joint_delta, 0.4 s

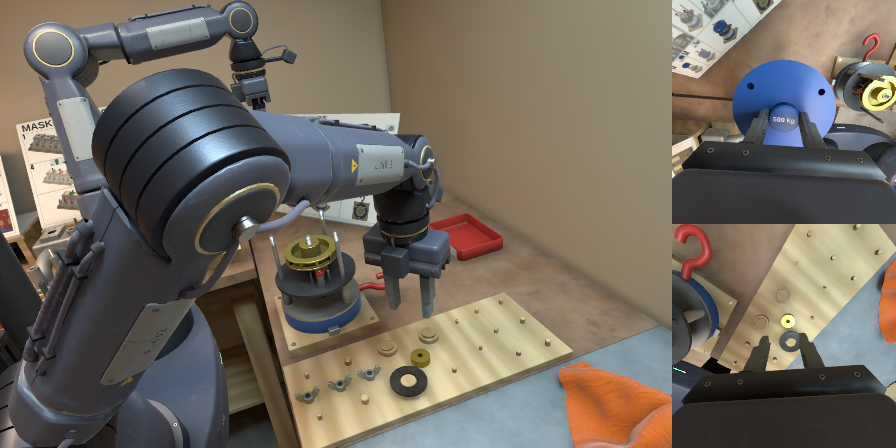R joints 2 39 31 90 -40 70 2, 490 -98 123, 0 0 -100, 65 -76 0, 42. L joints -5 0 -10 87 -20 92 -5, 372 346 313, 0 0 -100, 0 -100 0, 43. Torso joints 458. Base. Camera 300 -563 525, 19 87 -45, 95 -28 -16

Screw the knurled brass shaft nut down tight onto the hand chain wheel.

R531565482533438415483500 L500499500499500502500490 B500500500
